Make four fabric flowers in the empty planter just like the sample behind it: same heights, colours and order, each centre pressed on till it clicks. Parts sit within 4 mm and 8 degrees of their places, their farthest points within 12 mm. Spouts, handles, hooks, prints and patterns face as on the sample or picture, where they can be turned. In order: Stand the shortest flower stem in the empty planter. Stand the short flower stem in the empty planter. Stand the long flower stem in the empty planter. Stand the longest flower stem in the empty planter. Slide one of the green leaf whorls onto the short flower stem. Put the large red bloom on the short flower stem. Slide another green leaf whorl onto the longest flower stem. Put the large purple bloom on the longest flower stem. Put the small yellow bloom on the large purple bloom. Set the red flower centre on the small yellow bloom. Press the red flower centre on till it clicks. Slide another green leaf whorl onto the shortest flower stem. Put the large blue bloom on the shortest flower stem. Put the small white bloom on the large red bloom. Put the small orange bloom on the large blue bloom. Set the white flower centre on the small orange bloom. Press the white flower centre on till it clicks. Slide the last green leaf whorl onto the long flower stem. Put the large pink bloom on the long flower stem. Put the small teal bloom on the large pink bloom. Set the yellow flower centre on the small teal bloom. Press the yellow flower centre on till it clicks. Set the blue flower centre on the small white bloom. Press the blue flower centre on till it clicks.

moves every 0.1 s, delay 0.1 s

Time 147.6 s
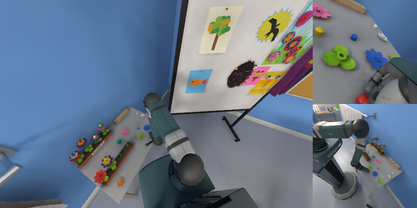C548 R483740352487599497473500596014t517527607i518567608m507543574e492603346

R500500500
hold
Rt500505499i500495500
hold
Rt500504500i500495500
Rt500502500i500495500
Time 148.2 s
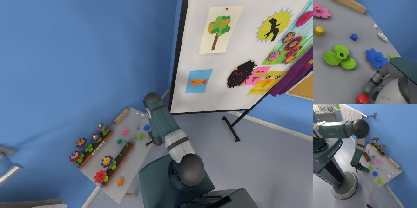C548 R483740352487599497473500596009t517530606i518564608m507543574e492603346

Ri500495500
Rt500498500i500499500
Rt500500499i500499499m500500499
Rt501503498i501497498m500500497
